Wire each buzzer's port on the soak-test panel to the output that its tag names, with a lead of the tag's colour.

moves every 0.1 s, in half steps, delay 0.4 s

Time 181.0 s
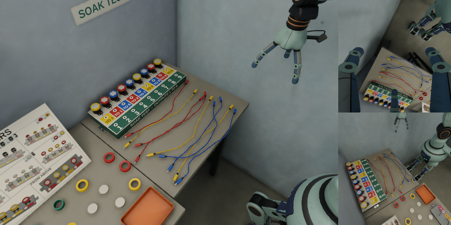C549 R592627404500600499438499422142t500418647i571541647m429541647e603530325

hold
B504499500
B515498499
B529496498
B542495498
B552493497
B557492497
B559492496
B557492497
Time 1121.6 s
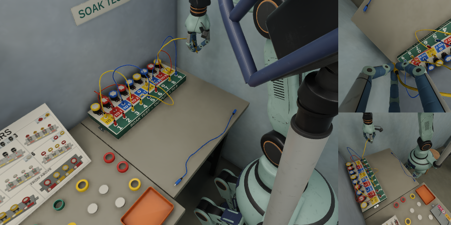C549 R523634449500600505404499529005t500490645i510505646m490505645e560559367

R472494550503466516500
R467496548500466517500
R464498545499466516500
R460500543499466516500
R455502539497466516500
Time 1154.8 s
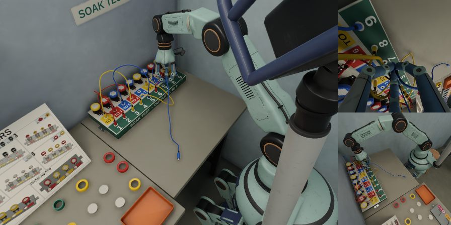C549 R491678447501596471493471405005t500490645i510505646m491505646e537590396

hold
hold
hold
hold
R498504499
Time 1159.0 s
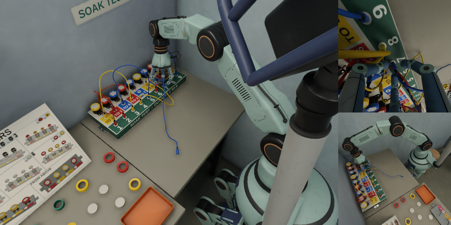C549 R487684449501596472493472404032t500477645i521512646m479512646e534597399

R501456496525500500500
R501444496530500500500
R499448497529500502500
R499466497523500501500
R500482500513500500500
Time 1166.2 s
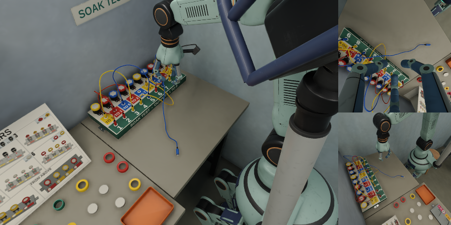C549 R497642405500600500454500411035t500474646i521512646m477513646e562555352

R503568431498526499500
R499578441498526499500
R497584448496528501500
R497586454497526501500
R498578461497522501500
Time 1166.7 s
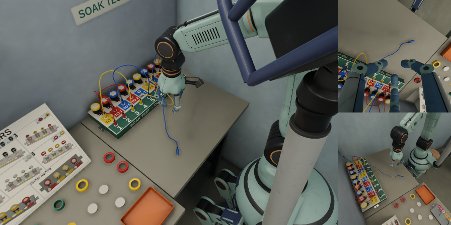C549 R498654381500600499433499426035t500474646i521512646m477513646e569552347

R498568468497518501500
R500548477
R499530485
R500514494500500500500
hold
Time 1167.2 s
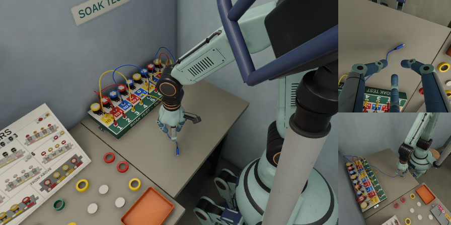C549 R498676367500600497417499444035t500474646i521512646m477513646e560555350

hold
hold
hold
R505504498
R510512495
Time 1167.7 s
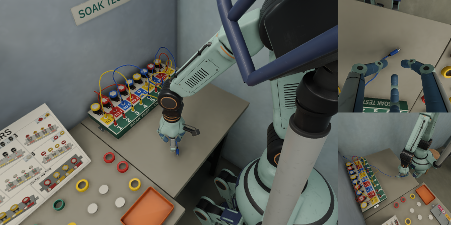C549 R498684363500600497415499448035t500474646i521512646m477513646e555556351

R516522495
R518528496500498500500
R516530495
R510528495
R505522498
R503514499
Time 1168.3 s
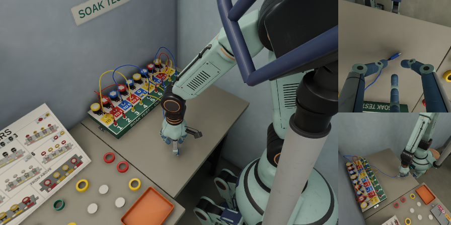C549 R500687362500600497415498447035t500474646i521512646m477513646e555556351

hold
hold
hold
Rt500501500m501500500
hold
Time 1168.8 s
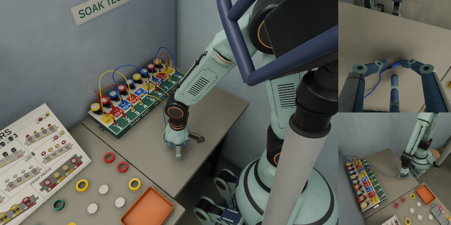C549 R503693361500600497415499447035t500474646i521512646m477513646e551558352

hold
hold
Rt500501500m501499500
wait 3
Rt500501500
Rm501500500
hold
hold
R500508500t500510500m508495500
R500516500
Rm508495500
R500504500t500503500
hold
Ri500500501
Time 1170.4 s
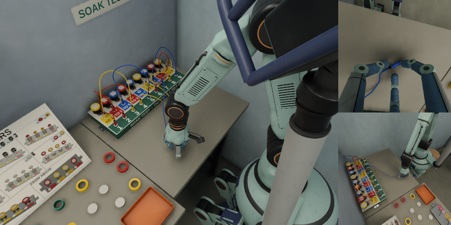C549 R503693361500600497415499447030t500478646i521512646m481512646e550558352

hold
Ri499499501m502499500
Rm502498500
hold
Rt500501500m502498499
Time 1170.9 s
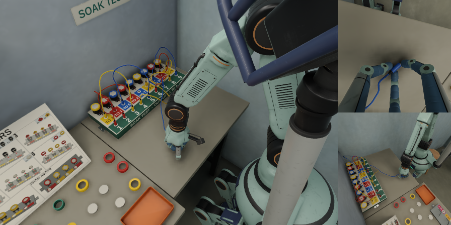C549 R503695361500600497415498447019t500486646i521512646m488507647e549559353

R499502502496500501500t500502500i500500499
R501500504487500500500t500503500m502499498
R500500506477500499500i501501498m502500498
R500498506469498498500t500503500
R500498506465498498500m501500498
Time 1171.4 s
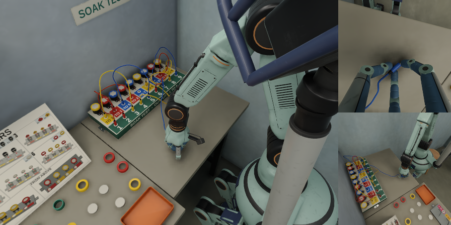C549 R503695361500600497415498447019t500486647i521512647m488506647e549559353

R500498506461500497500t500499499i500500501m499499501
R498498506460500499500t500498498
R498500506462500500500t500497498m498497502
R500500506462500500500m499497501
R500500506461500497500t500500501m500499500
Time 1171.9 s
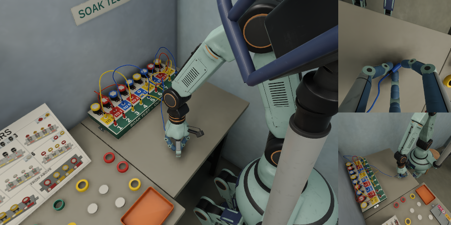C549 R503694362501597474416487448018t500488647i522513645m489508646e547561358

R500500506463500498500m501501499
R501502504477500499500t500502501
Rm501501499
hold
hold
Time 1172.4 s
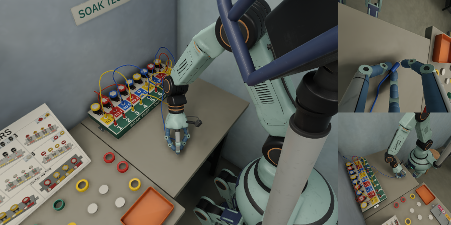C549 R502693362502581441415470456021t500484646i522513647m487506648e539570370

Rm501499500
hold
R499500502489500501500m502498500
R501500504475500500500m502498499
R502502507467500497500t500501500
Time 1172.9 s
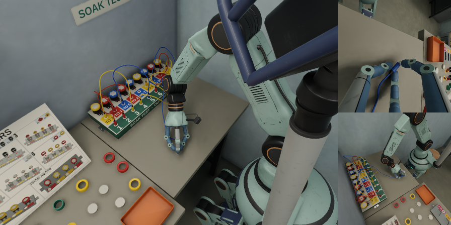C549 R503693363503574433415467460020t500486647i522513647m488507647e537573374

R502504507466498499500m502498498
R501502504477500500500t500502499m501499498
R500500500490500499500
Rt500503498m499500499
R500500500500500500500m499500500
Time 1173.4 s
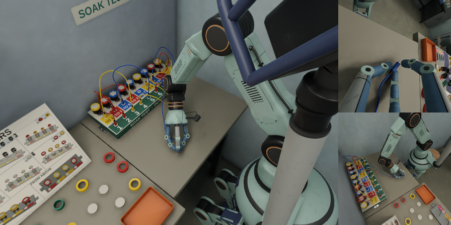C549 R503693363503563422415461465019t500486647i522513647m489506647e534579380

Rm498500501
hold
hold
Rt500498502m502499500
Rt500496503i492495501m504498500
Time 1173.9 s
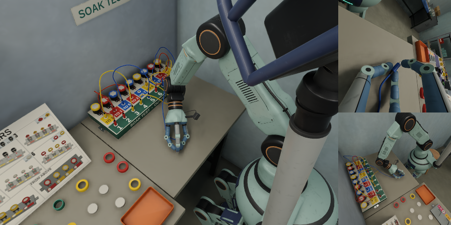C549 R503693363504554416415458469018t500488646i522513647m488507646e532583384

Rt500495503m505497500
Rt500499501i491495500m504498500
Rt500501499i494497499m500500499
Rt500503498
Rt500503497m497502499
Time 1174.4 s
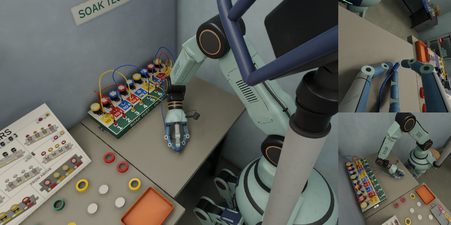C549 R503693364503554416415458469019t500486647i521512647m488507647e532583384

Rt500504497m496502500
Rt500505497i499498499m498501500
Ri498497499m500500501
Rt500502500i498496498
Rt500500502i498495498m501499500
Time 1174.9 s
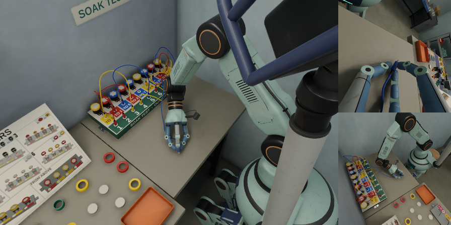C549 R503693364503554416415458469012t500486647i512508647m489507646e532583384

Rt500498503i497495498
Rt500497503i497496498
Rt500497502i496497498
hold
Rt500503497i501504501
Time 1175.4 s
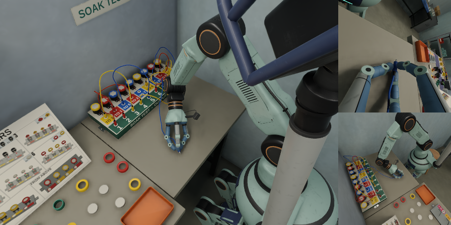C549 R503693364503554416415458469011t500488646i512507647m488507647e532583384

Rt500505494i503507502
Rt500507498i497500501m504498500
Rt500501500m500499500
R500496500t500498501m500499500
R500492500t500503498i496497497m505496497
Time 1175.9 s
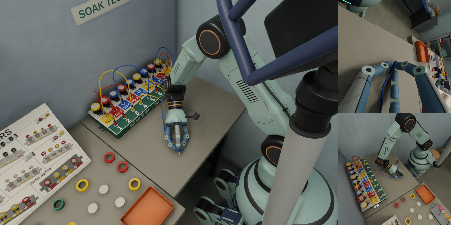C549 R503693364503554416415458469011t500484649i510504645m488507647e532583384

R501486498t500513494i488492492m516491491
R501480498t500518491i483490488m521489487
R500476500
R500472500
R500474500i484489489m517488489
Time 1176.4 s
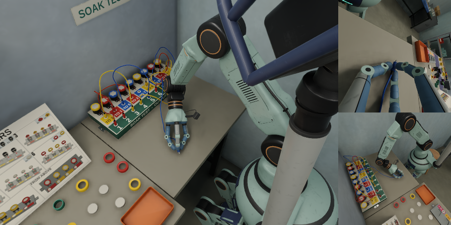C549 R503692364503554416415458469010t500486647i509506647m487507647e532583384

R500478500m517487489
R500482500
R500490500
R500496500
hold
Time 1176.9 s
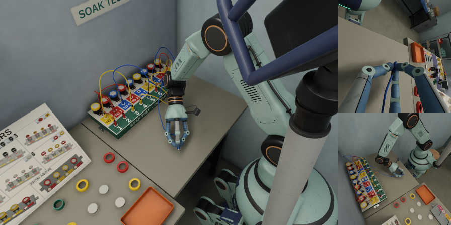C549 R503686363503555416415458469006t500489646i507506646m490507646e535579381

hold
R499490504510500501500
R499476508520500503500
R502458513528500503500i485489489m516487488
R502444520534502505500
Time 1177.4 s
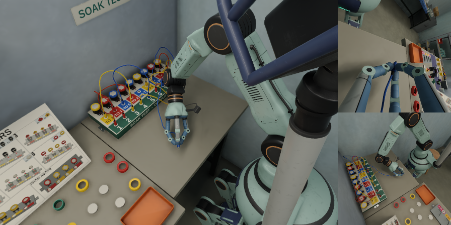C549 R503683363503554416415458469005t500489646i507505646m490507646e536577380

R500432525536502506500
R500424530537500504500
R498426535537500504500
R496430541537502504500
R493434546537502504500
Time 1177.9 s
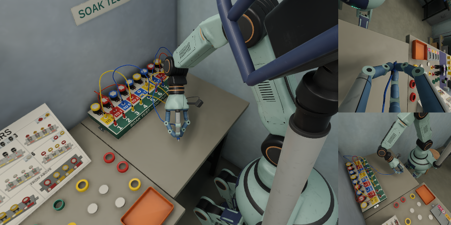C549 R503673368500573431416463461005t500489646i507505646m490506646e544567370

R491440550535500503500t500516491m516486488
R489446557537500504500
R487452561537502504500
R484458564536502506500t500517490i484489488m517485487
R481464567536500506500t500519488i482487486m519484485
